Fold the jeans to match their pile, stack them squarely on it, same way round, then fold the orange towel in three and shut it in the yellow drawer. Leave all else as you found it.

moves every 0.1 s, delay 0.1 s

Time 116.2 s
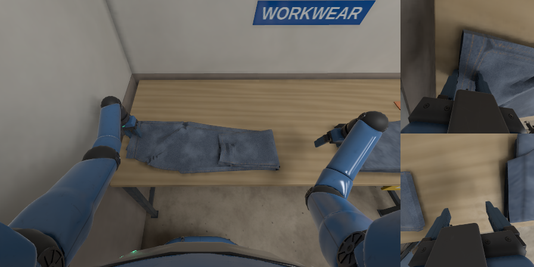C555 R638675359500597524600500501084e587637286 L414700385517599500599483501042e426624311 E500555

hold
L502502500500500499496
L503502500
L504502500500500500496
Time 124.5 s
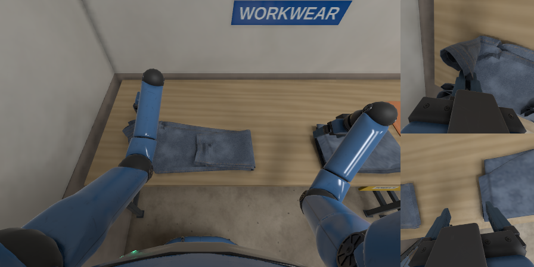C555 R628658359500594534600500501084e588640284 L434662385463593503593537501014e453630307 E500555

B500442501
B500440500
B500439500
B500440500
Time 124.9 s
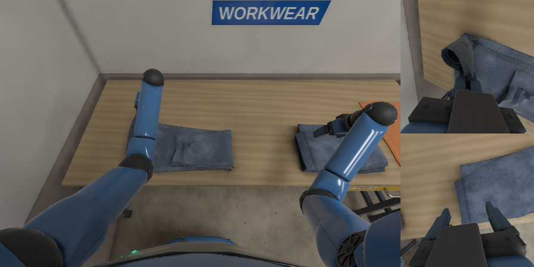C555 R628658359500594534600500501084e584640284 L434662385462593503593538501014e450630307 E500555

B500441501
B500443501
B500445500
B500449500
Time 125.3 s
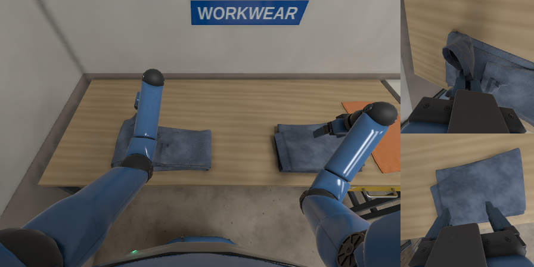C555 R628658359500594534600500501084e587640284 L434662385462593503593538501014e452630307 E500555

B500453501
B500458500
B500462500
B500468500
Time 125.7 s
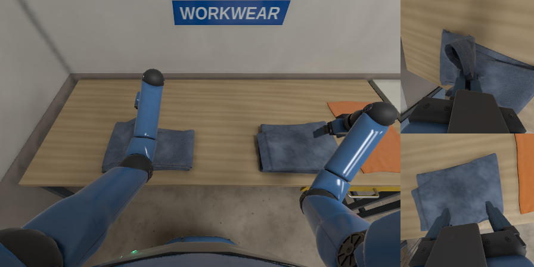C555 R628658359499594534600500501084e583640284 L434662385462593503593538501014e449630306 E500555

B500474500
B500481500
B500487500
B500494500
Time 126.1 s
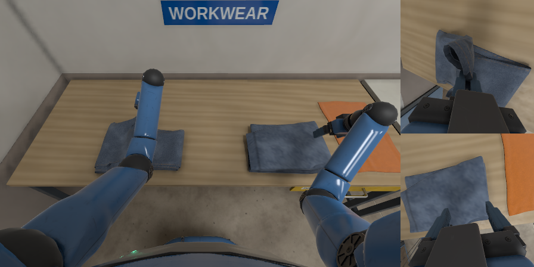C555 R628658359499594534600500501084e583640284 L434662385462592503593538501014e449630307 E500555

hold
hold
hold
hold
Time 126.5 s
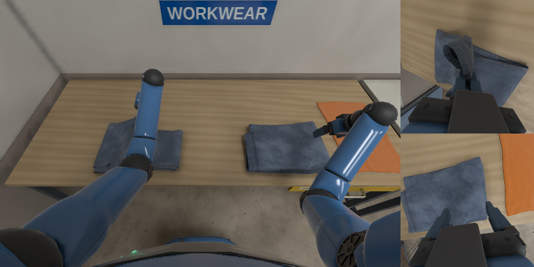C555 R628658359500594534600500501084e584640284 L434662385462593503593538501014e450630307 E500555

hold
hold
hold
hold
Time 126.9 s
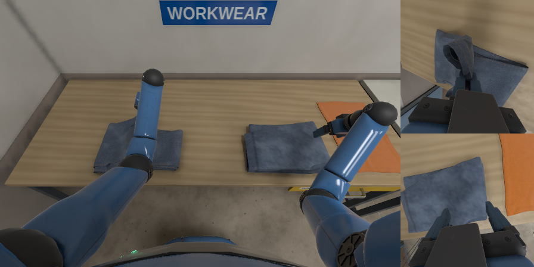C555 R628658359500594534600500501084e584640284 L434662385462593503593538501014e450630307 E500555

L503500499500500502500
L508502499500500506500
L514504498500500509500
L517504498501501511500
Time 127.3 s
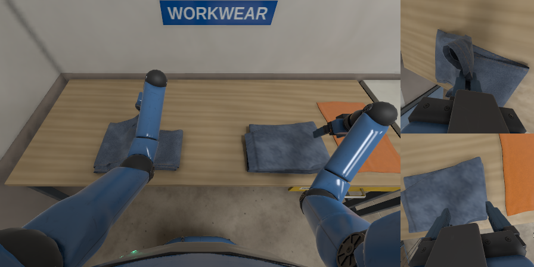C555 R628658359500594534600500501084e584640284 L436662384459591502591541501014e452630306 E500555

L518504497501501512500
L518504497500500512500
L514503498500500510500
L510502499500501507500
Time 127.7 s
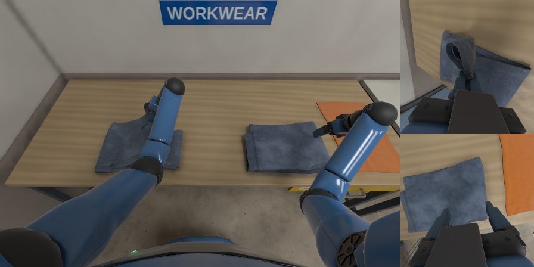C555 R628658359500594534600500501084e584640284 L444665383442581503581558500014e460630305 E500555

L505501499
hold
hold
hold
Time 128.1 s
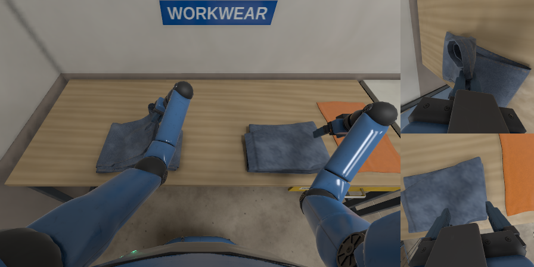C555 R628658359500594534600500501084e584640284 L446665383438579504579562500014e461630305 E500555

hold
L501500500
R500505500e500505500 L501504500e500505500
R500513500e500513500 L501512500e500513500
R500520499e500520500 L500520500e500519500
